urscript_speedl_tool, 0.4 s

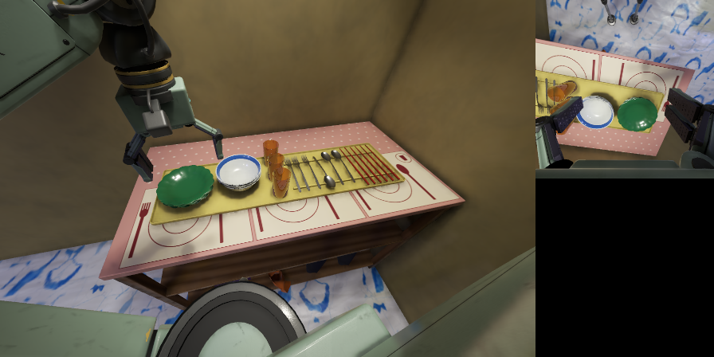R -160 237 262, 0 100 0, -92 0 -38, 120. Base. Head -22 46. Camera 534, 0 72 69, 100 0 0

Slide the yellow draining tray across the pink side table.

speedl(in_tool([0.000, 0.000, 0.000, 0.00, 0.00, 0.00]), a=5)
rq_move(0)
set_base([-0.011, -0.135, 0.155])
set_head([0.00, 0.00])
